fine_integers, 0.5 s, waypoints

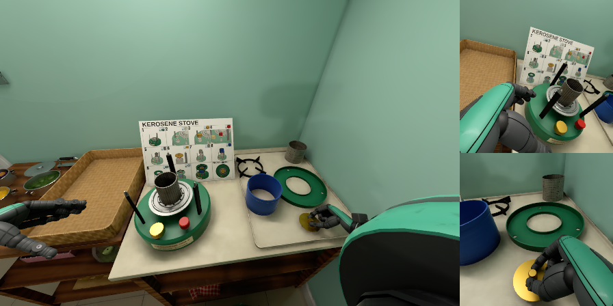R 259 -455 29, 40 50 -77, 78 -62 0, 4, tips 15 32 124, 16 59 126, 7 44 71, -10 40 63, -21 39 57. L 400 219 241, -15 -79 -59, -99 11 10, 96, tips 15 12 123, 21 -106 124, 4 -106 125, -13 -107 122, -28 -104 102. Base. Head -23 35. Camera 108 -35 580, 72 -33 -61, -40 -92 2
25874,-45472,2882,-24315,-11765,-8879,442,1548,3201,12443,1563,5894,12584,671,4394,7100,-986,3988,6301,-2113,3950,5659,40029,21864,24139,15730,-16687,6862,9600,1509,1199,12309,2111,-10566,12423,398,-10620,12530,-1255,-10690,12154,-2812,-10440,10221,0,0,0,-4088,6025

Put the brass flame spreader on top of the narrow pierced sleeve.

26176,-45377,5062,-24316,-11767,-8883,0,1553,3579,12364,1614,5394,12447,671,4392,6834,-988,4094,6137,-2091,3943,5575,40029,21855,24187,15760,-16681,6954,9600,1505,1196,12310,2112,-10562,12425,398,-10616,12531,-1257,-10692,12153,-2813,-10437,10222,25,48,0,-4088,6025
